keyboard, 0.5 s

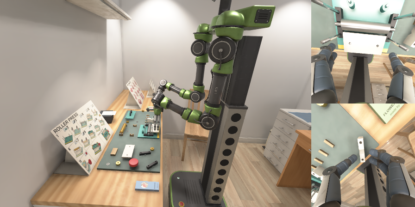R 43 581 1359, -1 100 1, 71 0 71, 28, tips 0 -23 145, 12 22 146, -12 22 146. L 28 567 1014, -2 100 0, 4 0 100, 126, tips 0 72 146, 12 -71 147, -12 -71 147. Base. Camera 1510, 1 37 93, 100 -3 0

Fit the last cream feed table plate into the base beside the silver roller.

L> a60 r25 s77 x1 thumb 0 2 0 index 0 -1 0 middle 0 -1 0
